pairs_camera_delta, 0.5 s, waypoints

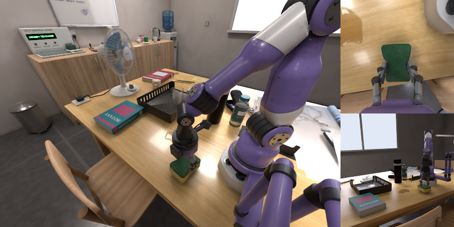R 49 161 411, 8 76 64, 68 43 -59, 46. Camera 422, 0 -81 -59

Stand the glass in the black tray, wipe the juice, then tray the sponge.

position x=-41 y=-50 z=+73 rotation rx=+0.4 ry=+16.2 rz=+12.2 grip=-1
